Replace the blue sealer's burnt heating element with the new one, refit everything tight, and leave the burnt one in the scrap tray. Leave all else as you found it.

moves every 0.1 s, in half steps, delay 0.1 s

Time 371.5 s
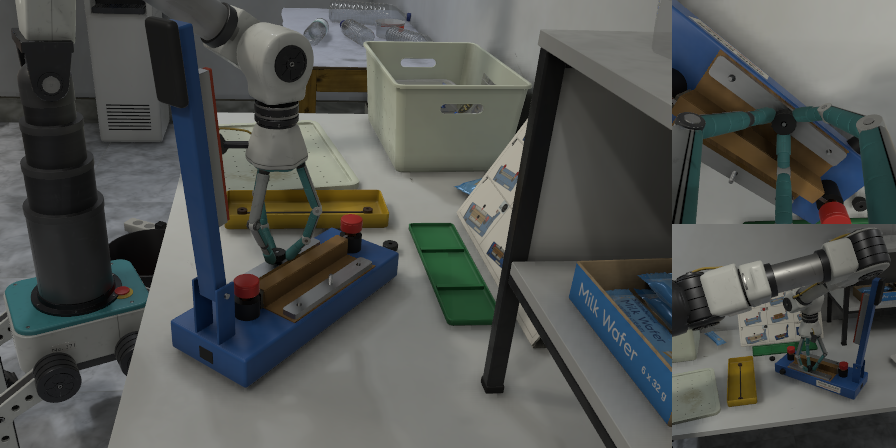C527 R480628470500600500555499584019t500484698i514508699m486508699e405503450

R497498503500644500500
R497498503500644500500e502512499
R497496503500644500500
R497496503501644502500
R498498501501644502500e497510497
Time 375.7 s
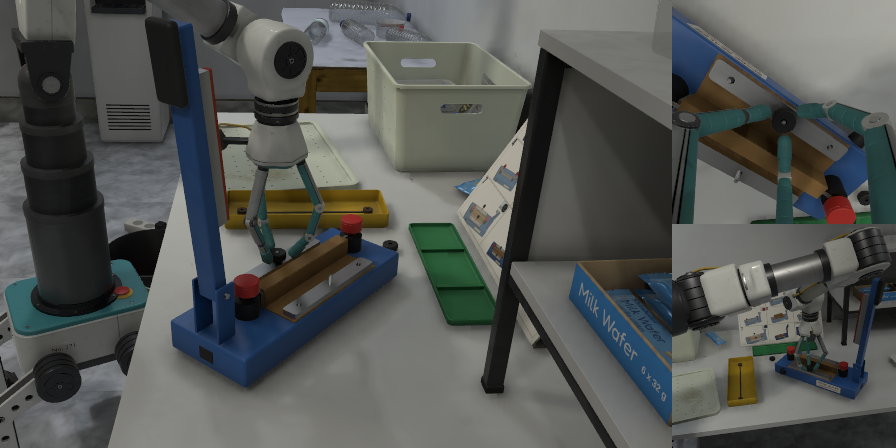C527 R480626470501600501546499589032t500478699i519511700m481512699e405503450

R561436553500446500500e541522503
R587444573500450500500e570534507
R602456588500450500500e597544515
R608472593500450500500e610550522
R612482594499450498500e619556530
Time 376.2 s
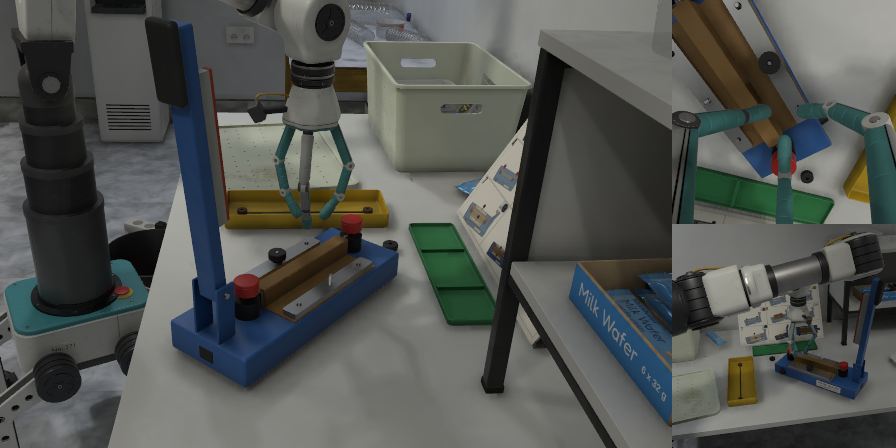C527 R494616481500600501509499600032t500478699i519511700m481512699e412506451

R614492596499450498500
R614502596499450498500
R602530588499450498500
R588564578499450498500
R574596563499450498500
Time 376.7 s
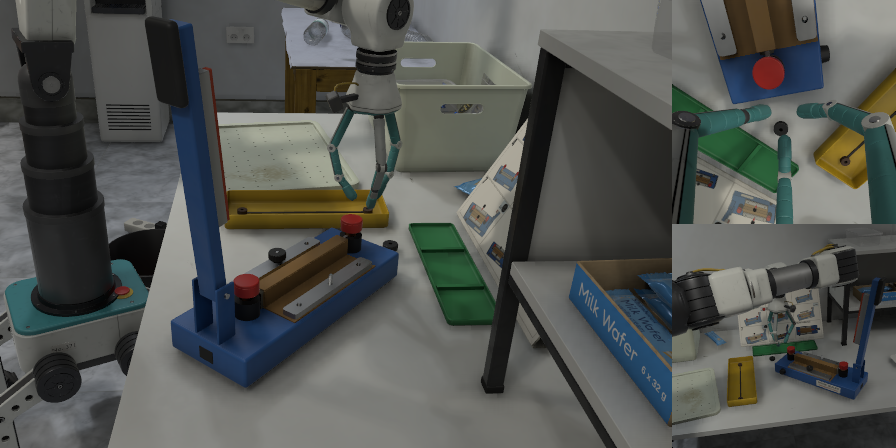C527 R516617499500600500475500597032t500478699i519511700m481512699e435517458

R561606553500452497500
R540582537500464497500
R520546522
hold
hold
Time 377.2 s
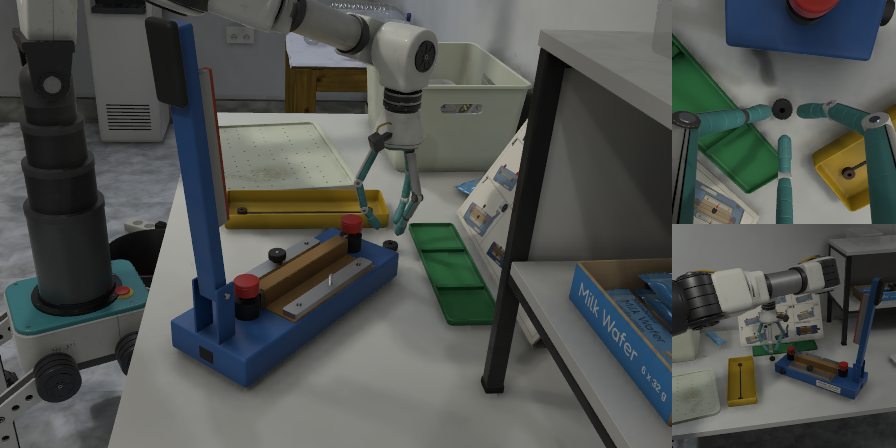C527 R527633507500600500452500587032t500478699i519511700m481512699e449527467

hold
R498498501500500500500
hold
R497510500t500498500i502501500m498500500
R499530498498502501500
R497548497
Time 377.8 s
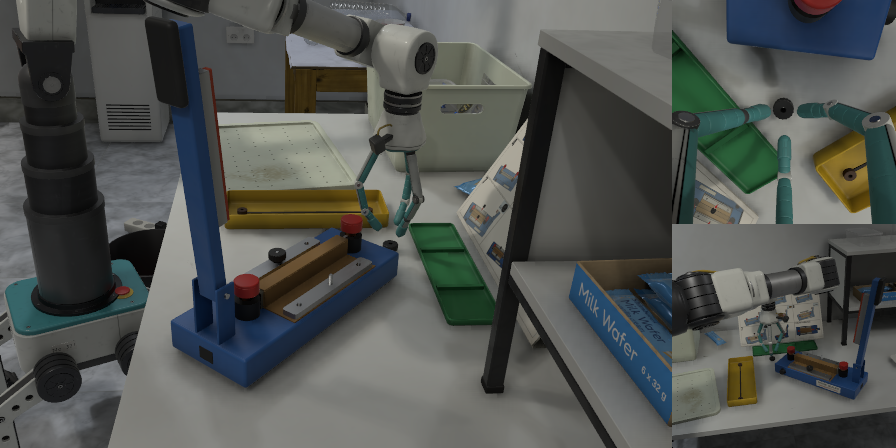C527 R527634507500600500451500587034t500477699i520511700m480512699e450527467

R499552498
R499542498
hold
hold
R497500500
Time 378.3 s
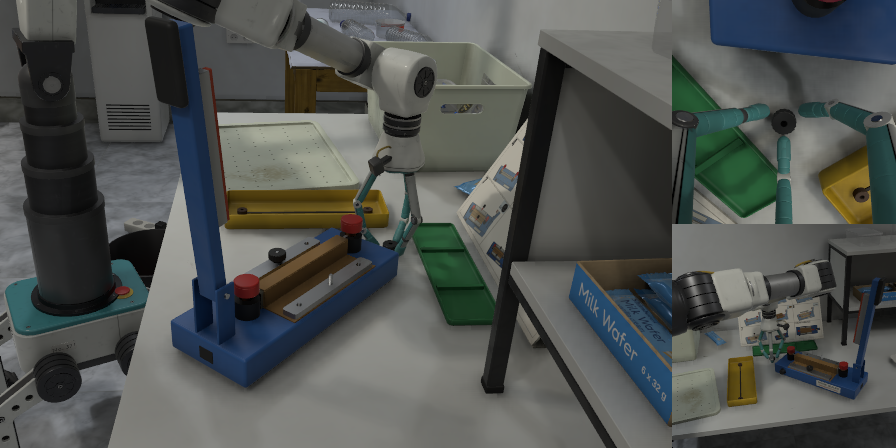C527 R527643507499600500452500588035t500476699i521512700m479512699e452530469

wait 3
Rt500503500i497499500m502499500
Rt500505500i495498500m504498500
Rt500505500i495497500m504498500
Rt500505500i495497500m504498500
Rt500505500i495497500m504498500
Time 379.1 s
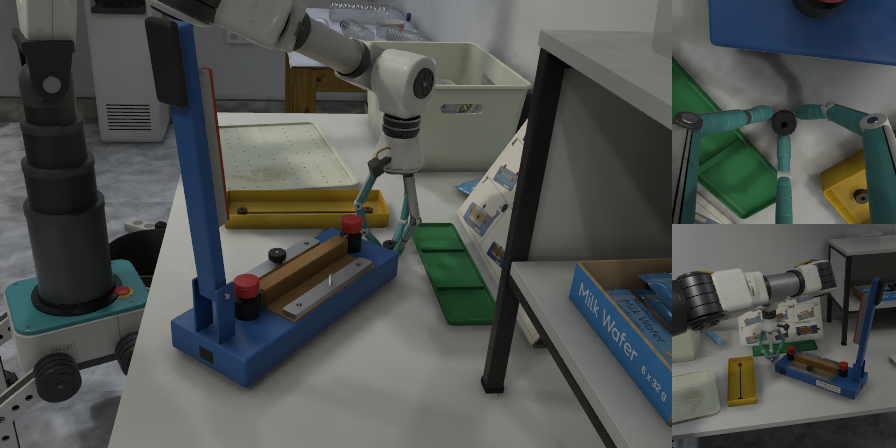C527 R527643507500600500452500588027t500481699i517510700m483510699e452530469

Rt500505500i495497500m504498500
Rt500502499i496498499m503498499
Rt500506497i491495496m508495496
Rt500510496i486492494m514492495
Rt500511497i486492494m514492495
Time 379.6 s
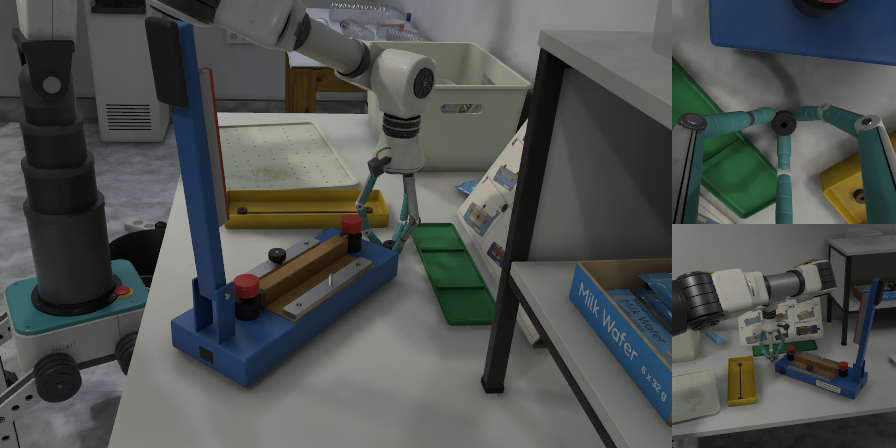C527 R527643507500600500452500588021t500484699i514508700m484509699e452530469

Rt500510497
hold
hold
R496474498500486500500
R495450497500472500500
R490414488500462500500
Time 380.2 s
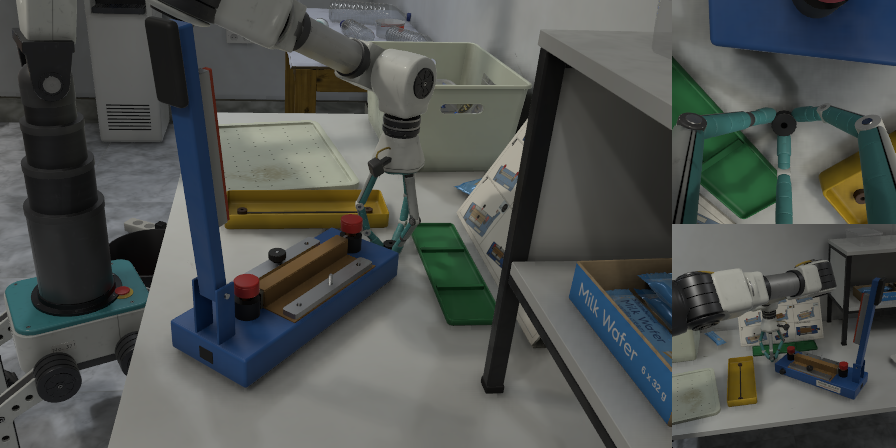C527 R527642507500600500451500587019t500484699i514508699m485509699e452530469

R485392479500458500500
R478380464500456500500
R471382449500456500500
R463398432501456502500
R453420417501456502500
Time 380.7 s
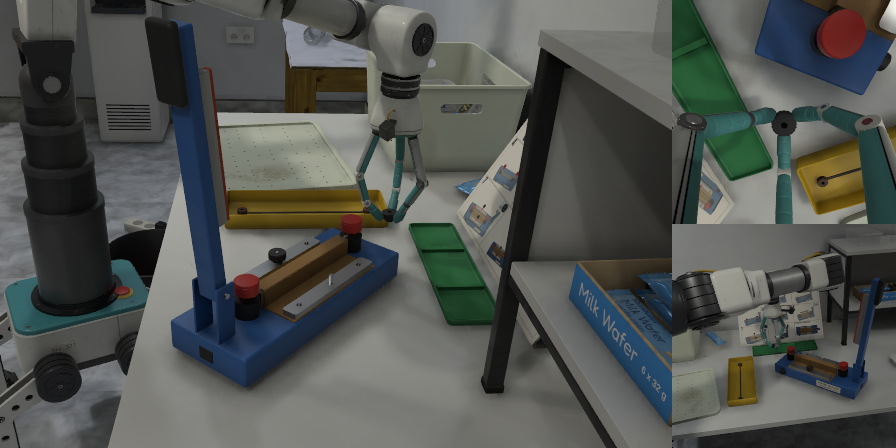C527 R524624502500600500429500570019t500484699i514508699m485509699e444523463

R446448402501456502500e427464461
R442472390500456500500
R437488384500456500500
R436498379500456500500
R436508379500456500500
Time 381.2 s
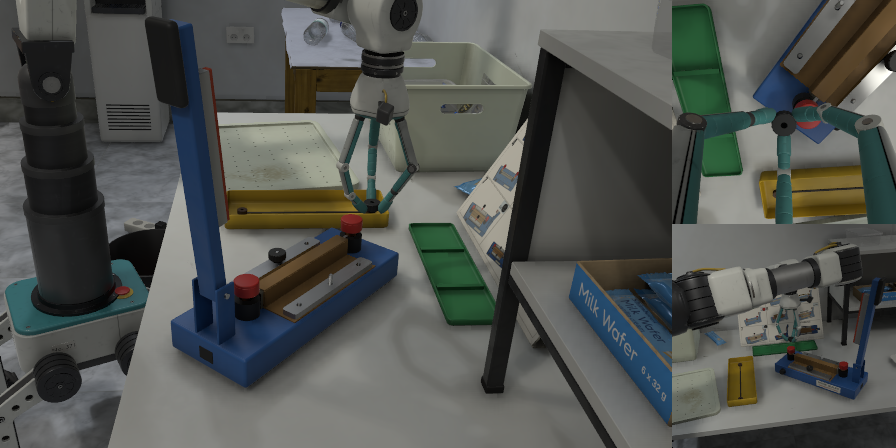C527 R515613483500600500411500546019t500484699i514508699m485509699e430514455

R439520383498456501500
R441536388498456501500
R444546399498458501500e467492491
R459536427499470498500
R476520460
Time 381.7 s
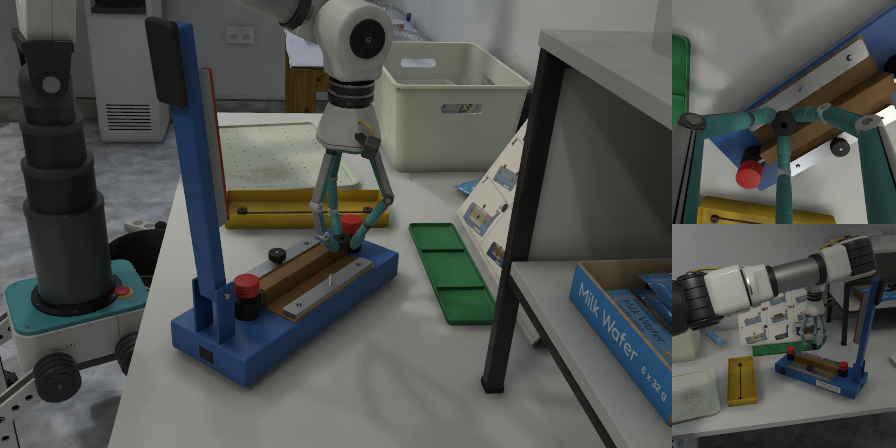C527 R503618460499600500402499518019t500484699i514508699m485509699e418509452

hold
hold
R497498500
hold
R497502500
R497508500500498500500
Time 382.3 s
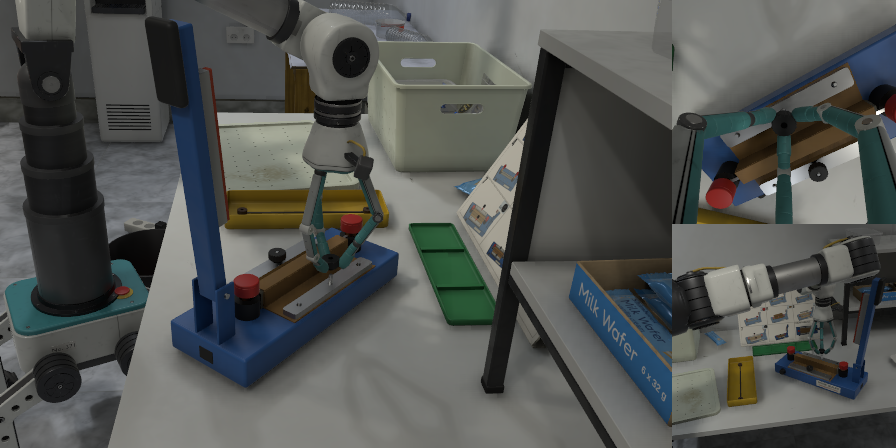C527 R500621455500600500401500511019t500484699i514508699m485509699e416508451

R500514500
R498516501
R498518501
R497518503
R498518501
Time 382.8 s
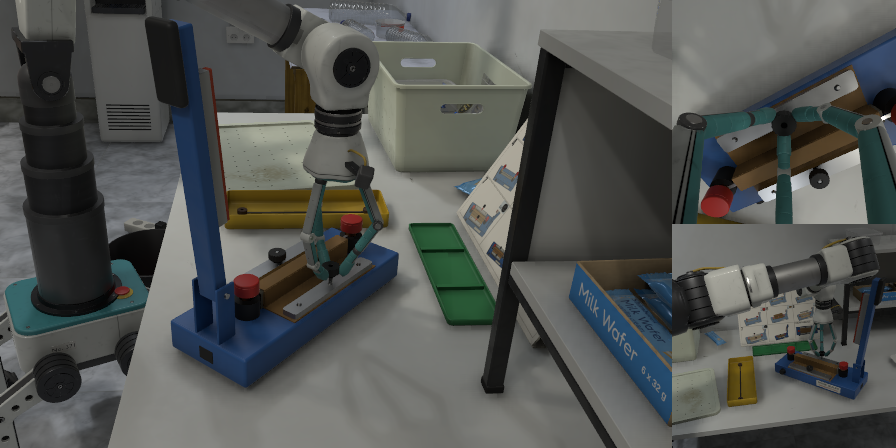C527 R500625455500600500401500510019t500484699i513508699m485509699e417509452

R498516501
hold
hold
hold
R496500501500520500500
R496500501500544500500
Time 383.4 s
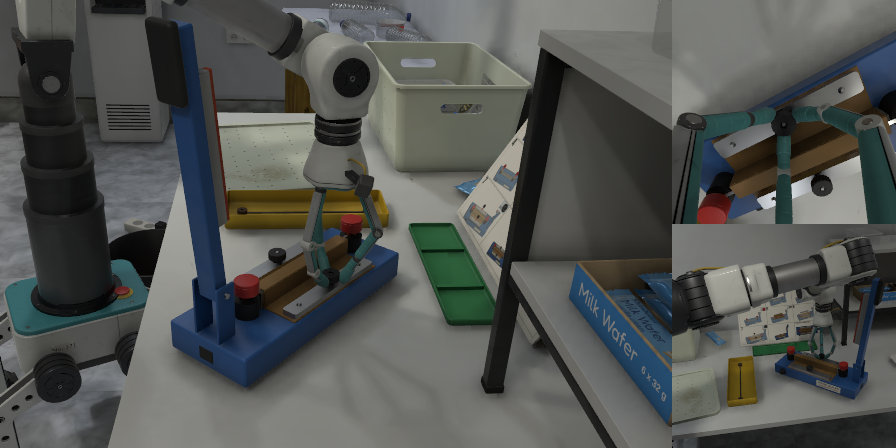C527 R500627455500600500401500510019t500484699i513508699m485509699e418510452

R496500501500582500500
R496500501500614500500
R496500501500636500500e507504502
R496500501500648500500
R496498501500652500500
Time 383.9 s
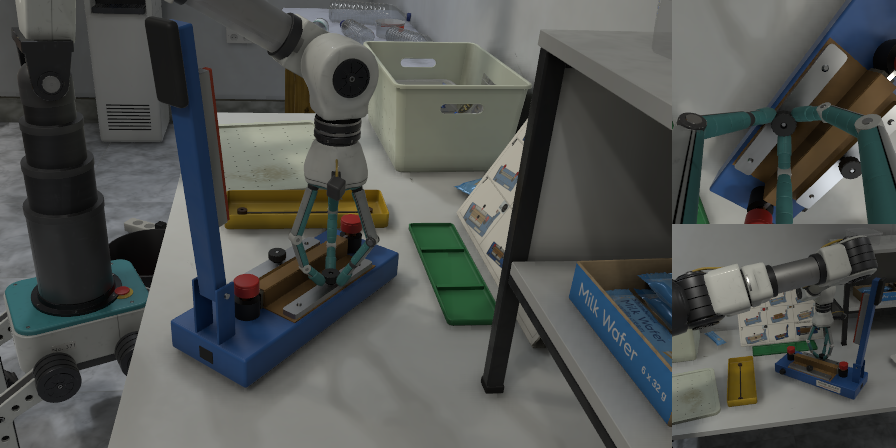C527 R500627455500600500419500559019t500484699i514507699m485509699e419509452

R494498502500654500500
R495500504500654500500i486494495m513491495e506506501
R495500504500654500500
R495500504500654500500
R497500503500654500500
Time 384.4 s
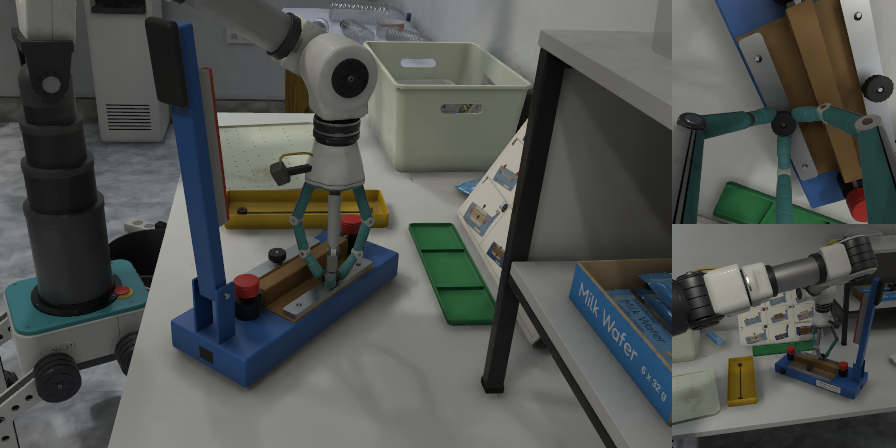C527 R500627455500600500509500600019t500484699i513508699m485509699e419509452

R497500503500652500500
R497498503500652500500e510506502
R497498503500652500500
R498500504500654500500
R498500504500654500500
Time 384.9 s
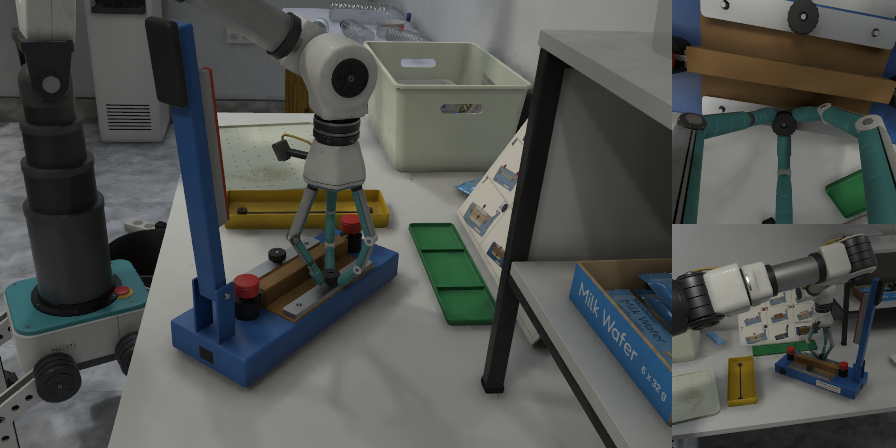C527 R500627455500600500590500544019t500485699i513508699m485509699e419508452

R500500503500654500500e510506502
R498498501500652500500
R498498501500652500500
R498498501500652500500
R498500501500652500500
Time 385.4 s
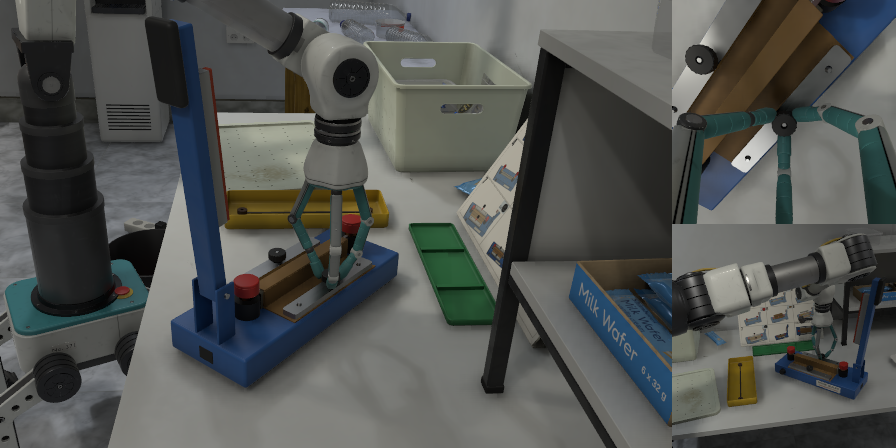C527 R500627455500600500584500445019t500485699i514508699m485509699e420508453

R498500501500654500500e510504502
R497500500500654500500
R497500500500654500500
R497498500500652500500e506506501
R497498500500652500500
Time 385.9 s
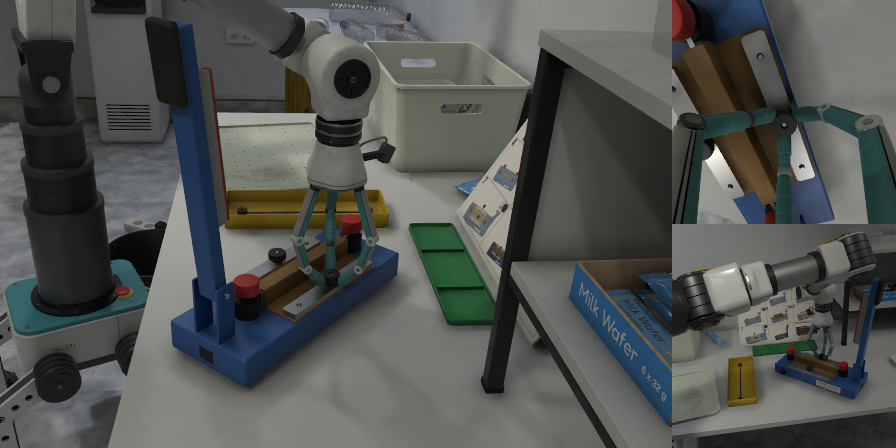C527 R501628455499600500496500400019t500485699i514508699m485509699e420507453

R497498500500646500500
R497500500500608500500
hold
hold
Rm512490495
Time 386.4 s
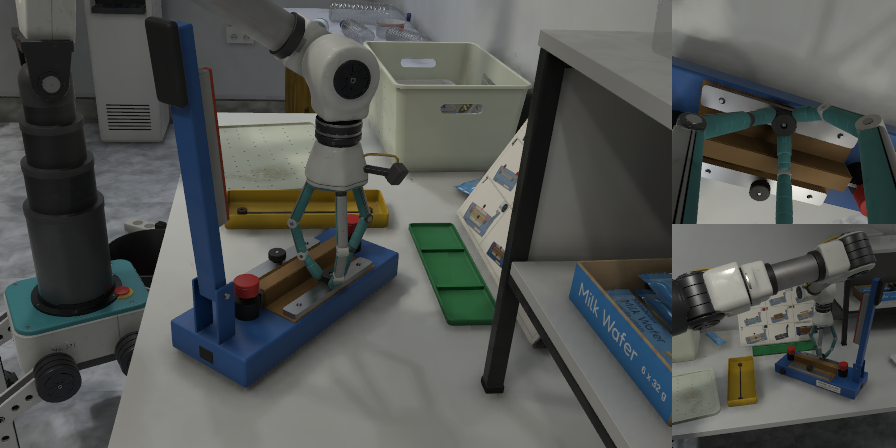C527 R501628455500600501422500437019t500484699i514508699m485509699e420507453

hold
hold
R497498503500496500500t500505499i493497498m507495498
R497498503500486500500t500501500i500500501m500501500
R497498503500448500500t500499500i501500500m499501500
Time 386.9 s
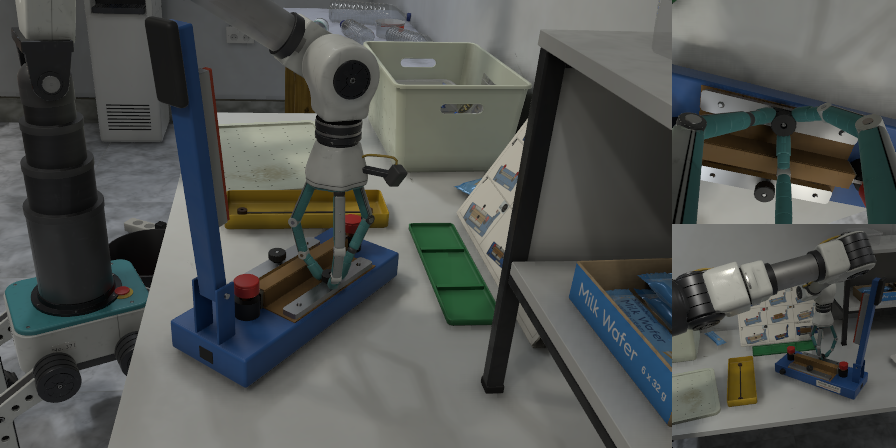C527 R501628455500600501420500440020t500484699i514508699m485508699e421507453

R498498501500406500500t500499500i501501500m499501500
R498498501500372500500t500498500i501501500m498501500e503510500
R498496501499356498500t500498500i502501500m498501500
R497496503500350497500m499501500
R496496501502350499500i502501500
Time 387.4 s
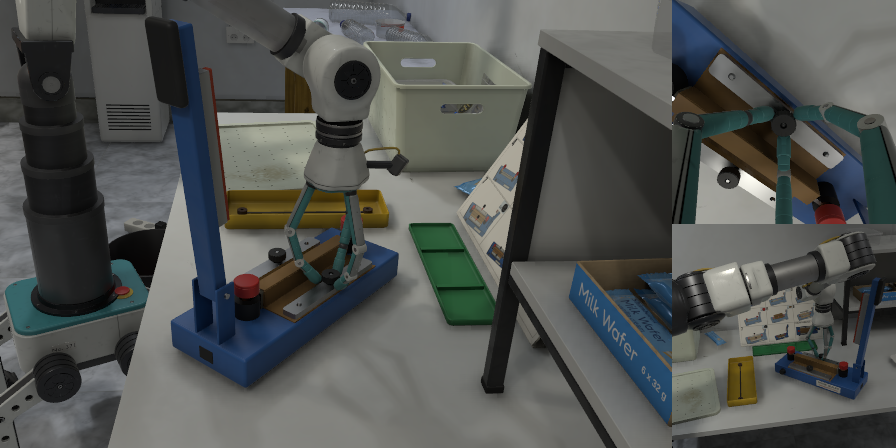C527 R501628455499600500467500406026t500481699i516510700m482510699e420507453

R497496500500350500500t500499500i502501500m499500500e504514499
R497496500500350500500t500498500m499500500
R498498501500350500500
R497496503500350500500
R497496503500350500500
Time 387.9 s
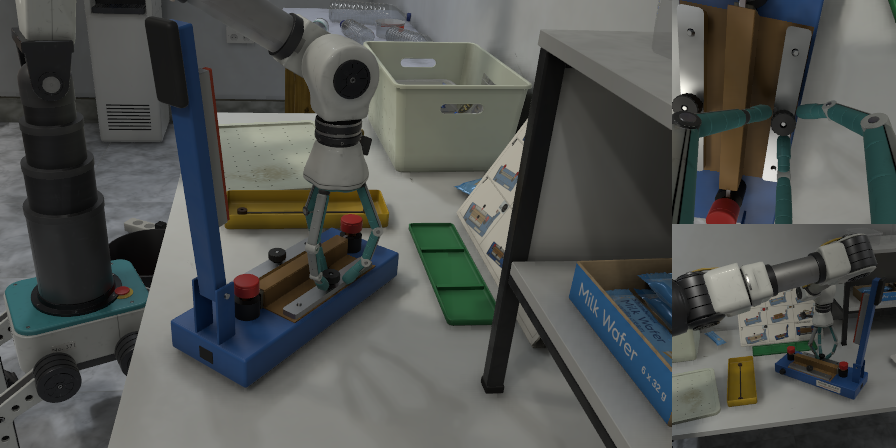C527 R500628455500600500562500422030t500478699i519511700m481510699e420508453

R497496503500350500500
R497496500500350500500e503508500
R497496500500348500500
R497496500500348500500
R497496503500348500500
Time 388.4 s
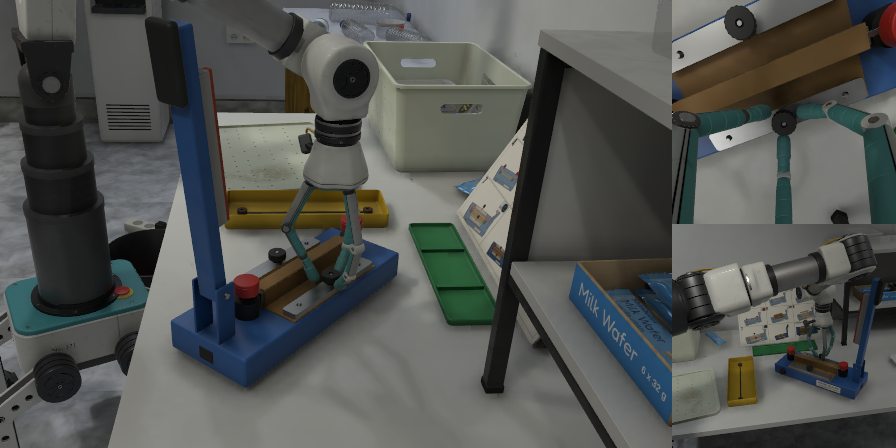C527 R500628455500600500599500512031t500478699i519511700m481510699e419508452

R497496503500350500500e506508501
R497496503500350500500
R498496501500350500500
R497498500500350500500e504514499
R497498503500350500500
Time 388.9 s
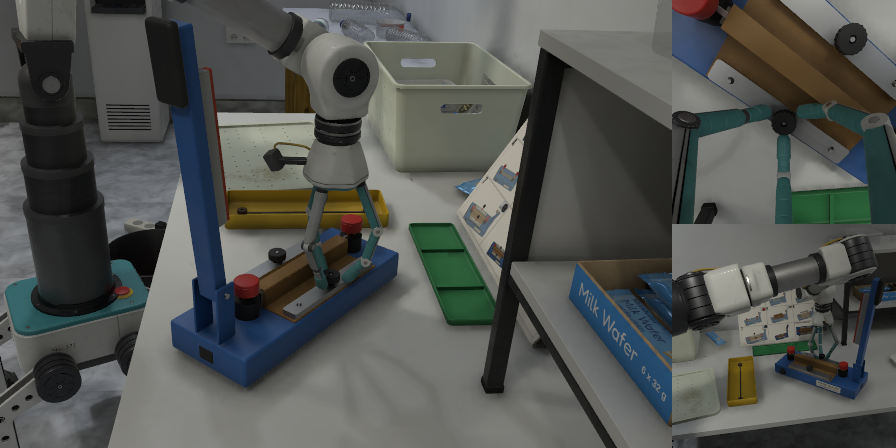C527 R500627455500600500542500591031t500478699i519511700m481510699e419508452

R497498503500350500500
R497496503502350499500
R497496503500350500500
R497496500500350500500e506508501
R497496500500350500500
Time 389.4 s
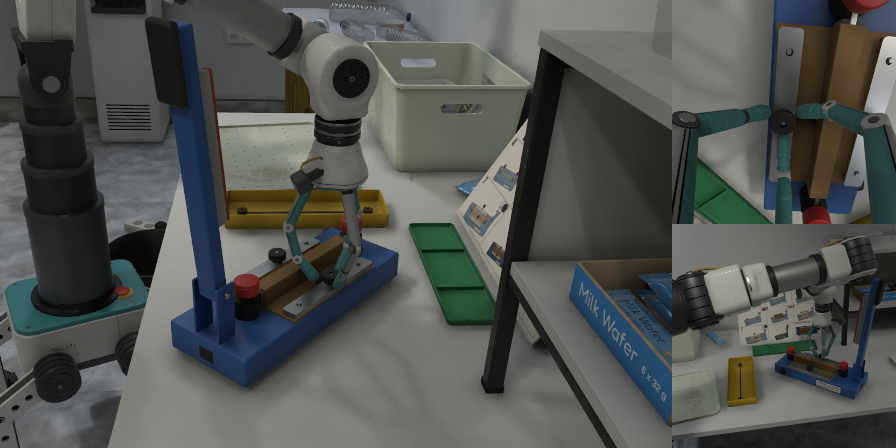C527 R500627455500600500445500584031t500478699i519511700m481510699e419509452

R498496501500348500500
R497496503500356500500
R497496503500394500500
hold
hold
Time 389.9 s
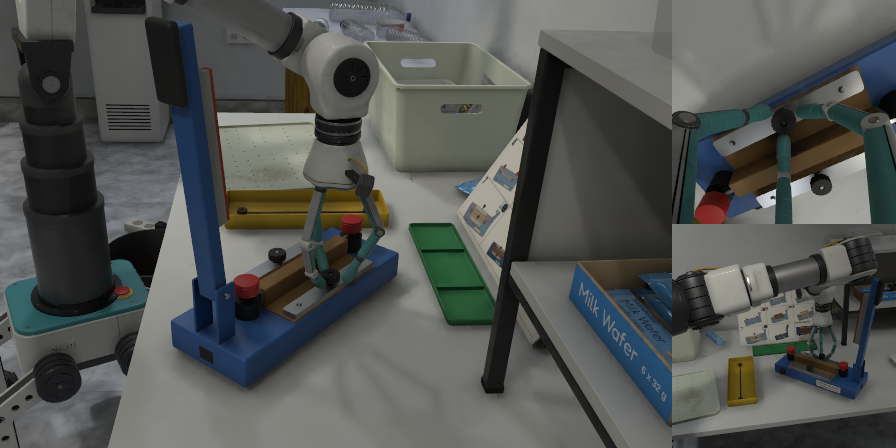C527 R500627455499600500400499502031t500478699i519511700m481510699e419509452

R497498500502492499500
hold
hold
hold
hold
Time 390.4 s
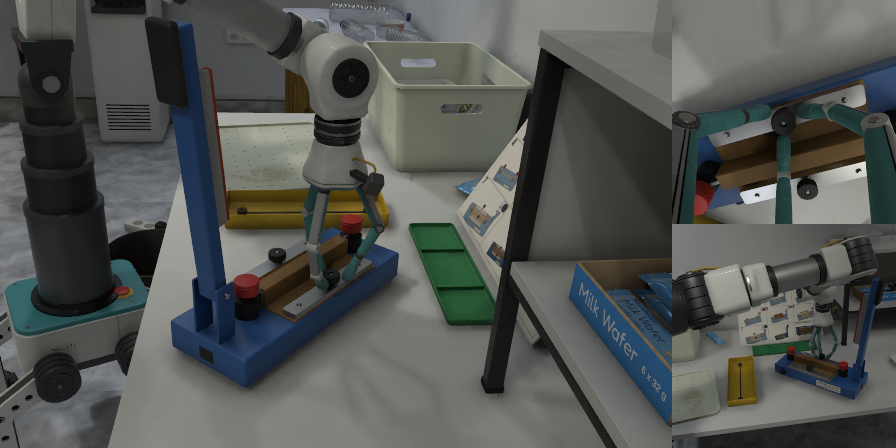C527 R500627455500600500400500491031t500478699i519511700m481510699e419509452

Rt500505500i495497500m504498500
hold
Rt500505500i495497500m504498500
Rt500499500i495497500m504498500
Rt500501500i498498499m501500500
Rt500507498i492495497m507496498
Rt500512496i485492494m513492495
Rt500515495i481489492m518490493
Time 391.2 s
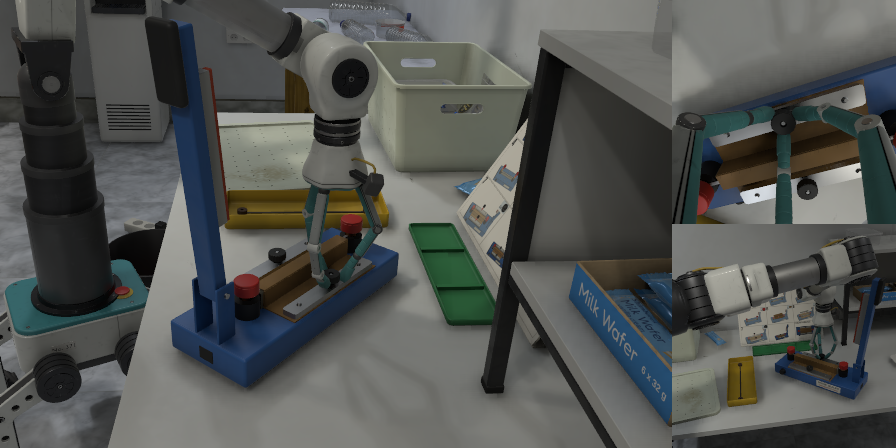C527 R500627455500600500400500491020t500483699i514508700m486508699e418509452

R497496503500524500500t500513495e506510501
R497496503498568501500t500513496
R497496503498610501500
R497496503500636500500i481491493m516490493
R497496503500646500500e507502502
R498496501500650500500
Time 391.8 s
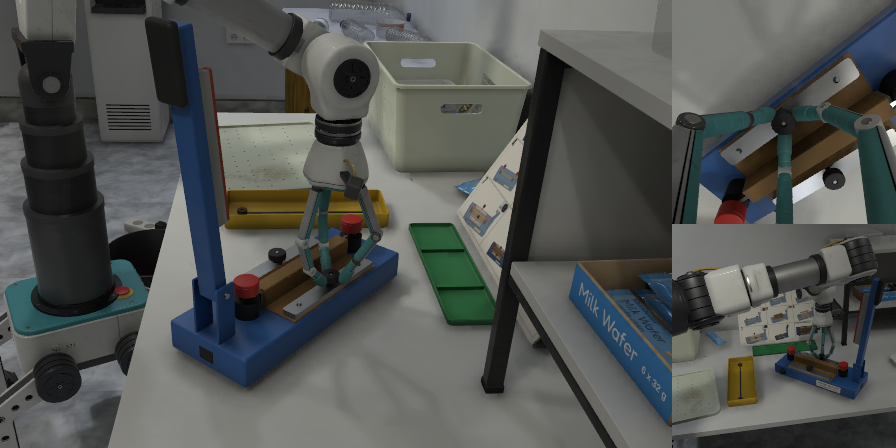C527 R500627455499600500407499536019t500484699i514507700m487508699e419509452

R498496501500652500500
R498496501498652501500t500509497i486494495m510493496e507504502
R497496503498652501500t500510497i485493494m512492495
R497496503500652500500t500512496i483492493m514491494
R497496503500652500500t500513496i481491492m517490493e506506501
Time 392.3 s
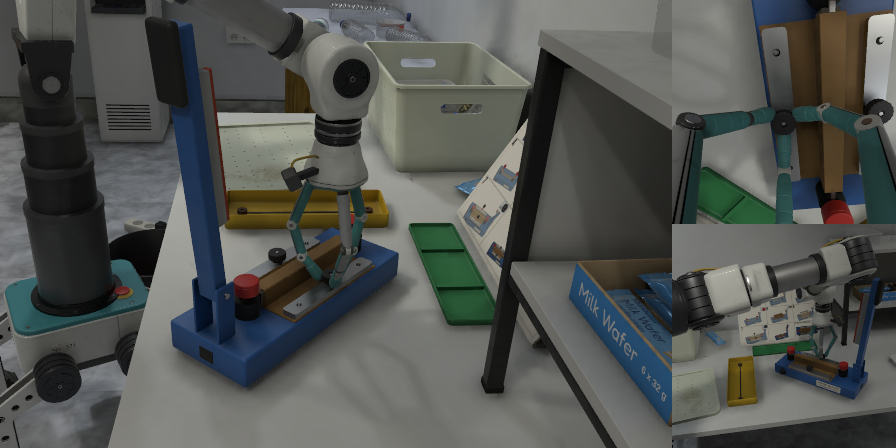C527 R500627455499600500482500598019t500483699i514508700m486508699e419509452

R496496501500652500500i481491493
R497496500500652500500
R498496501500652500500t500511496i484492493m515491494
R497496503498652501500t500510497i485493494m513492495
R497496503498650501500t500509497i486493495m512493495e507506502
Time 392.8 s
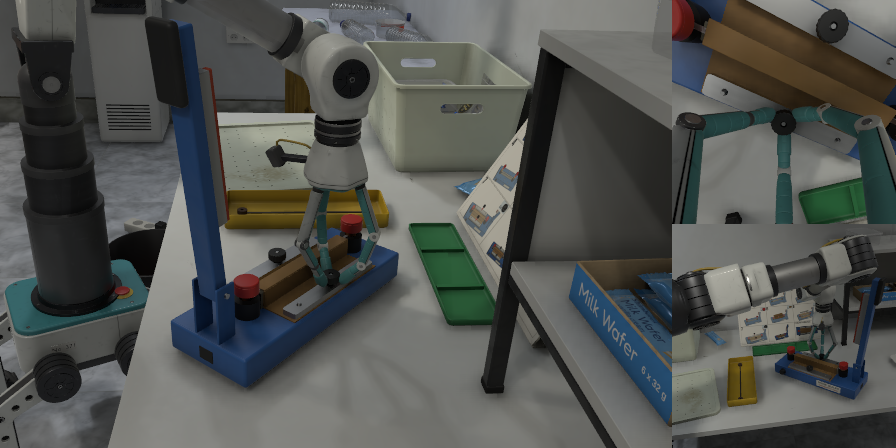C527 R500627455500600500574500567019t500484699i513508699m486508699e419508452

R497496503500650500500t500511497i484492494m514492494
R496496501500650500500t500512496i483491493m516490493
R496496501500652500500t500510497i484492494m515491494
R496496501500652500500t500509497i486493495m513492495
R497496503500652500500t500510497i484492494m515491494e506506501
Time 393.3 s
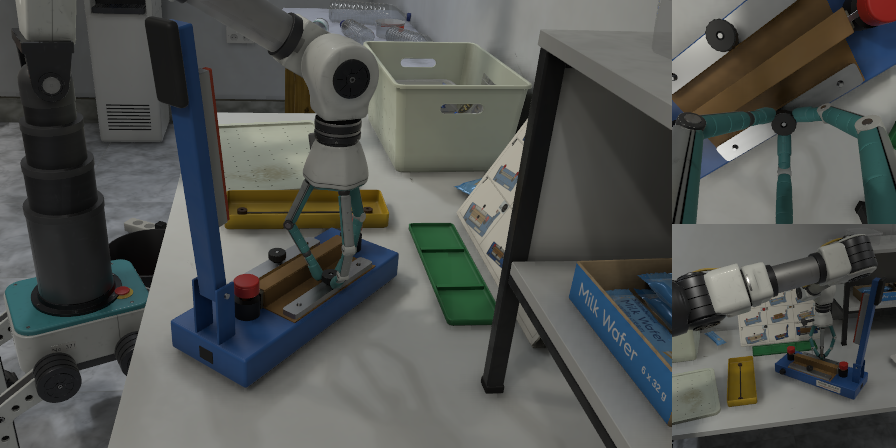C527 R500628455500600500596500472019t500484699i513508699m486509699e419508452

R497496503500652500500t500512496i482491493m516490493
R497496503500652500500i481490492m517489493
R497496503498652501500
R497496503498652501500i482491493
R497496503500652500500e507502502
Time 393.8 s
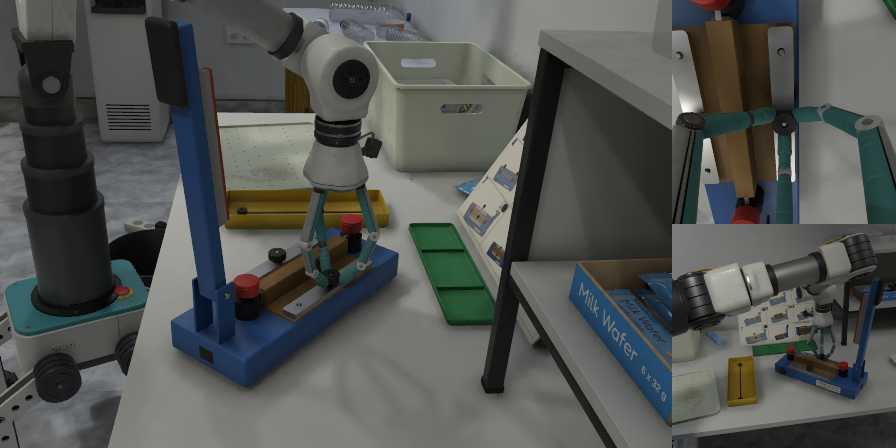C527 R500628455500600500526500403019t500484698i513509699m486509699e420508453

R496496501500652500500
R496494501500652500500
R496496501500626500500
R497496503500584500500
hold
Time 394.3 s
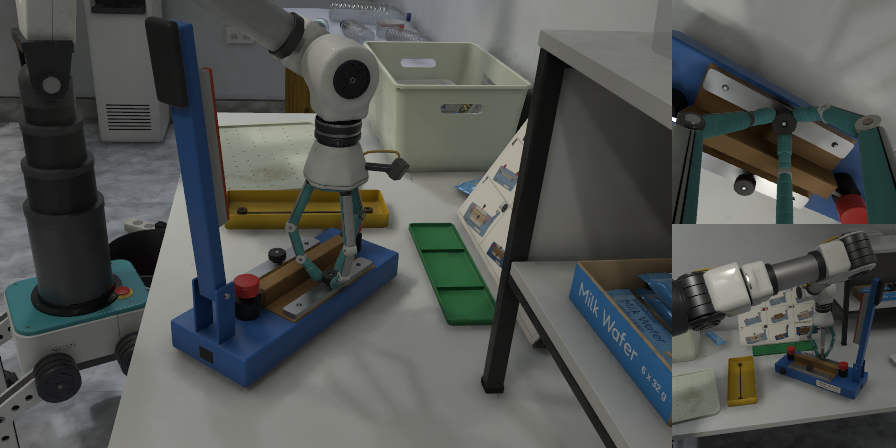C527 R500628455499600500432500426019t500484698i514508700m487509699e420507453

hold
hold
hold
R497494503500496500500t500509497i485494495m512492495
R497494503500486500500t500503499i495498498m504497498
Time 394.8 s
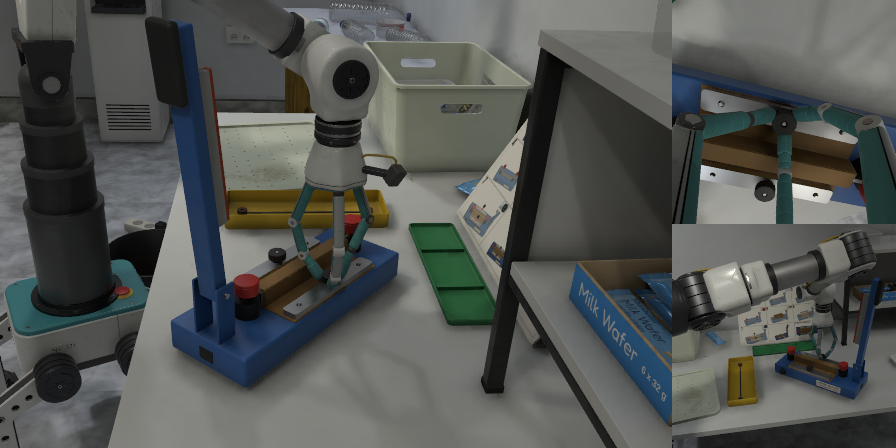C527 R500628455500600501420500440019t500484698i514508700m487509699e420506453

R497496503500448500500t500499500i501500500m499500500e504514499
R497496503500406500500t500499500i501500500m499501500
R496496501499372498500t500498500i501500500m499501500
R497496500499356498500t500498500i502500500m498502500
R497496500500352500500
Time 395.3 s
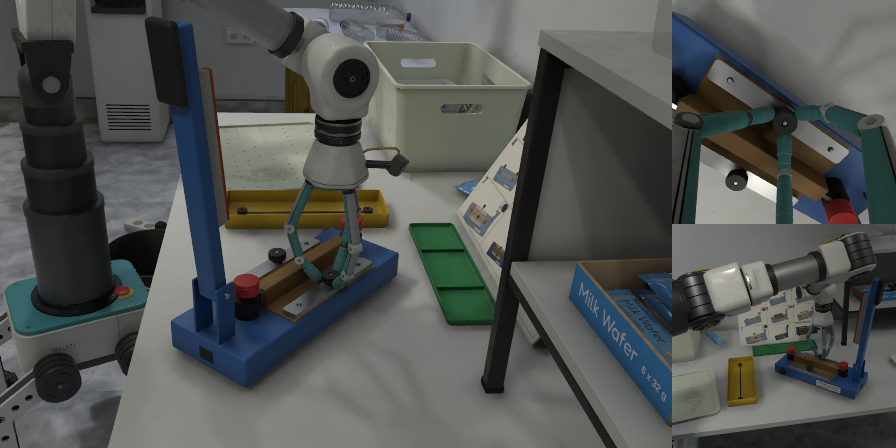C527 R500627455500600500458500409024t500482699i516510700m485510699e420507453

R498496501500350500500e506510501
R498498501500350500500t500499500i502501499m499500500
R498498501502350499500t500498500m499500500
R497498500500350500500t500498501
R497496500500350500500m499500500e504514499
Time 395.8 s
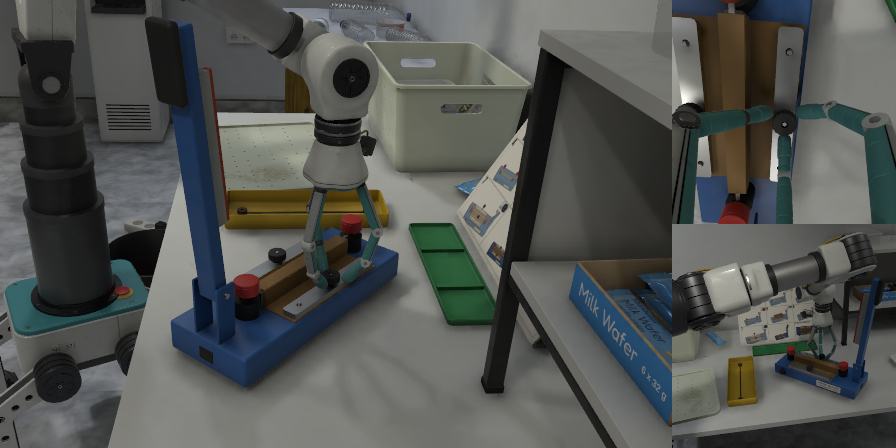C527 R500627455500600500554500416029t500479699i519511699m482511699e420507453

R497496500500350500500
R497496503500350500500
R497496503500350500500
R497498503500350500500
R498498501500350500500
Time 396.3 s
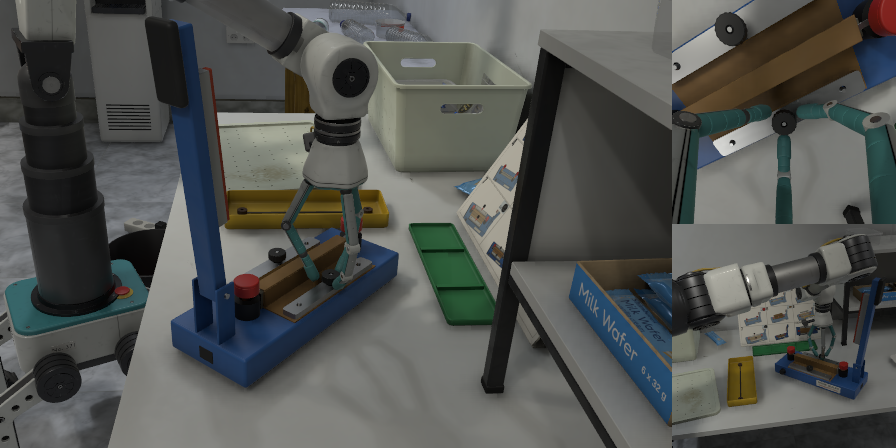C527 R500627455500600500600500502031t500478700i519511699m482511699e419508452

R497498500500350500500e506510501
R498496501500348500500
R498496501500348500500
R497496503500348500500
R496498501500350500500e506508501
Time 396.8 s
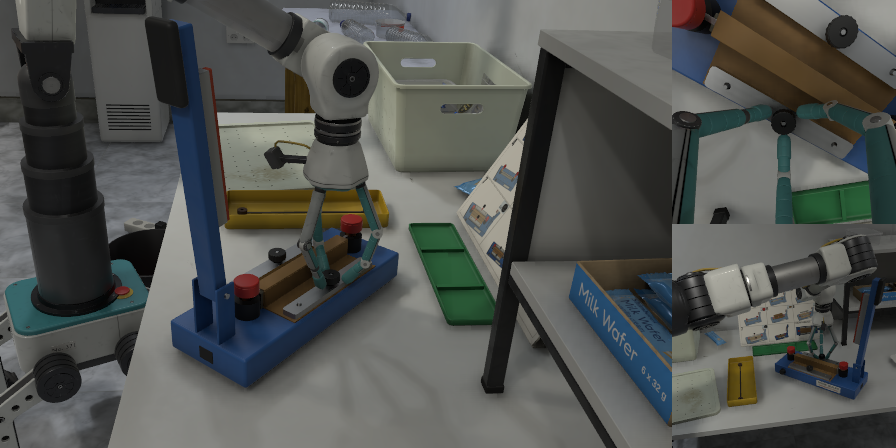C527 R500627455500600500551500586031t500478700i519511699m482511699e419509452

R496498501500350500500
R497496500500350500500
R498496501500350500500e504514499
R498496501500350500500
R498498501500350500500
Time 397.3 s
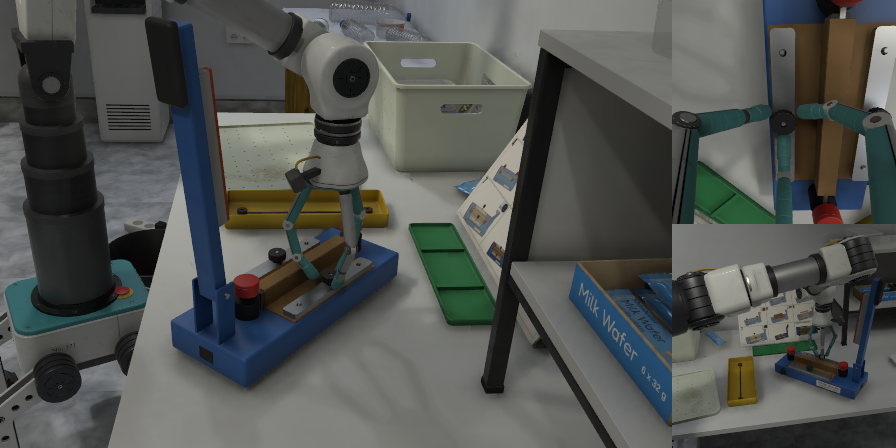C527 R500627455499600500454500589031t500478700i519511699m482511699e419509452

R496498501500350500500
R497498503502350499500
R497496503502356499500
R497496500502394499500
R497496500500438500500
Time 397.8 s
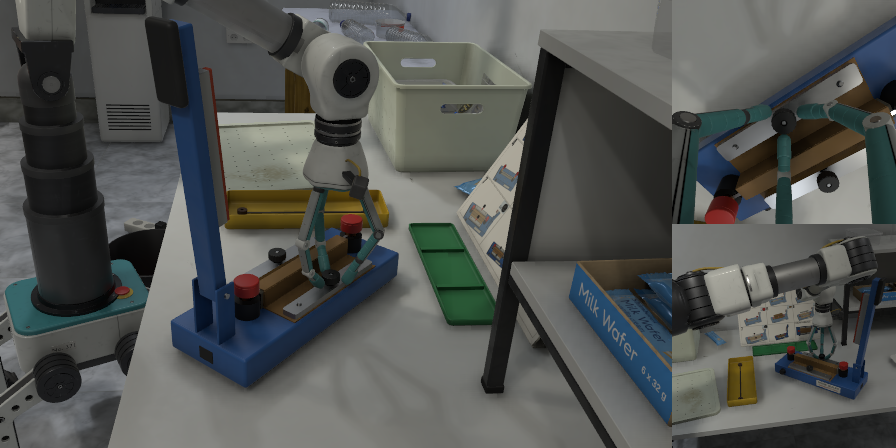C527 R500627455500600500400500509031t500478700i519511699m482511699e419509452

hold
hold
hold
hold
Rt500505500i497498501m504498501
hold
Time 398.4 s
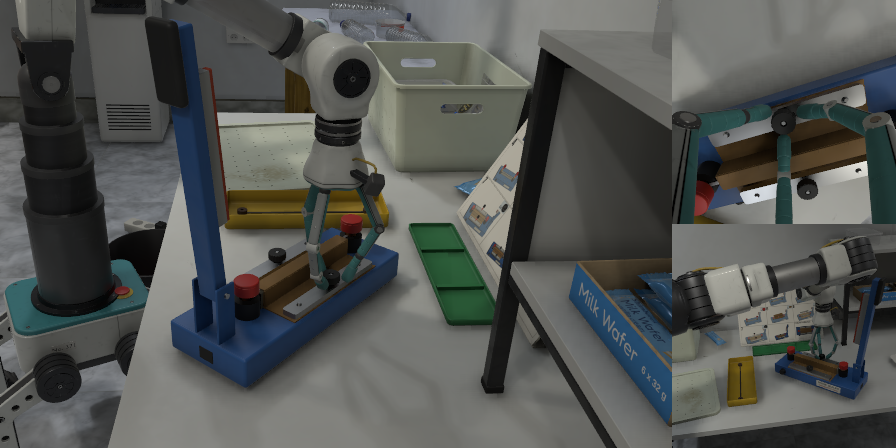C527 R500627455499600500400499491030t500478700i519511699m482511699e419509452

Rt500506500i496498500m504498500
Rt500501500i495497500m505497500
Ri495497500m505497500
Rt500504499i497498499m503498499
Rt500510497i491495496m509494496
Rt500515495i485492493m516491493
R498498501500524500500t500516495i483490493m518489492e503510500
R497496503500568500500t500515495
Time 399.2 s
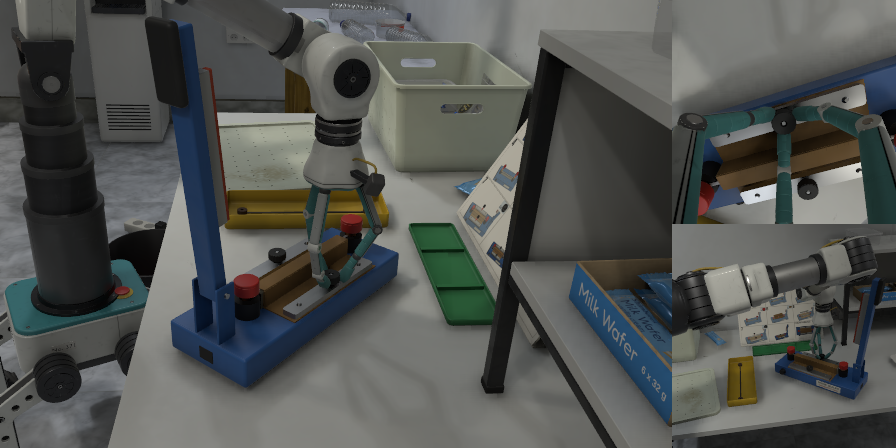C527 R500627455499600500400499491019t500484700i514508699m486508700e419509452

R497496503499610498500
R497496503499636498500
R498496501500646500500e507504502
R497496500500650500500
R497496500500652500500
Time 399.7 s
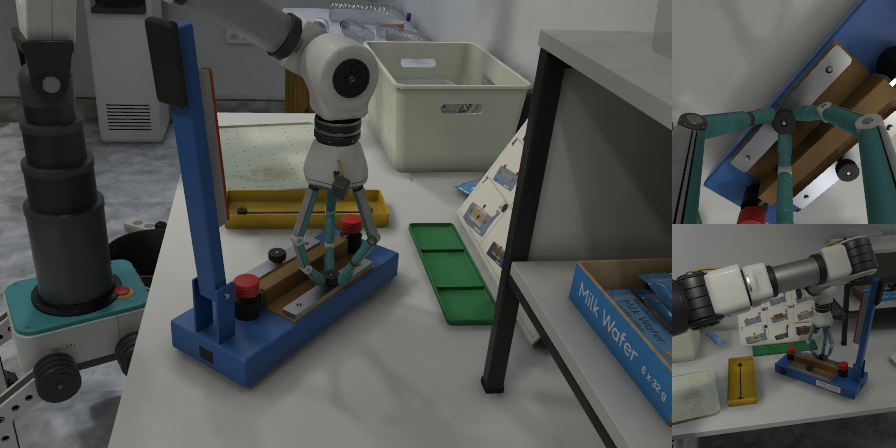C527 R500627455500600500416500554019t500484699i514508699m487508700e419509452

R496496501500652500500
R497496503500652500500e508506501
R497496503500652500500
R497498503500652500500i482491493m516488492
R497496503500652500500
